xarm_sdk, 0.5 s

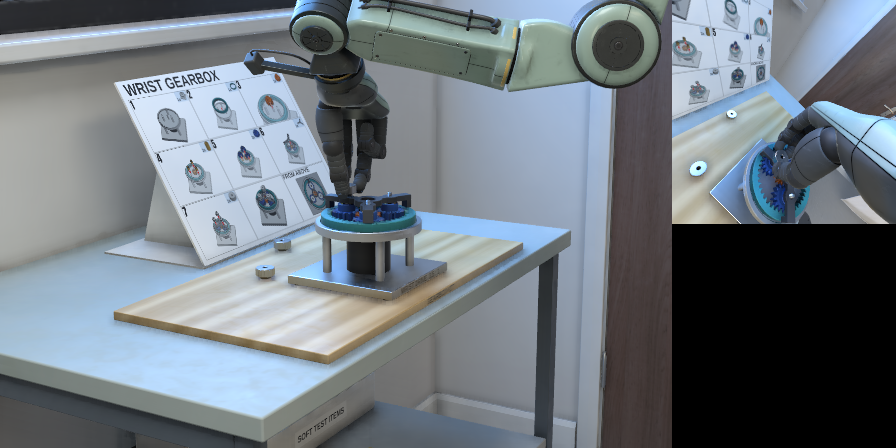R 509 129 144, 0 -2 -100, 33 -94 2, 17, tips 18 38 148, 31 74 150, 7 74 150, -13 52 67. Camera -422 1288 451, 62 -75 -24, -78 -63 -2
arm.set_servo_cartesian([509.2, 128.9, 143.6, 178.8, 0.3, 19.3])
arm.set_gripper_position(122)
arm.move_thumb(18.3, 38.3, 148.3)
arm.move_index(30.9, 74.3, 149.6)
arm.move_middle(7.4, 73.6, 149.5)
arm.move_ring(-13.5, 52.1, 67.2)

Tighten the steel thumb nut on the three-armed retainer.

arm.set_servo_cartesian([510.1, 128.6, 143.5, 178.8, 0.3, 38.3])
arm.set_gripper_position(157)
arm.move_thumb(17.9, 35.1, 148.6)
arm.move_index(31.0, 77.2, 149.7)
arm.move_middle(7.3, 75.9, 149.8)
arm.move_ring(-13.4, 51.9, 67.6)
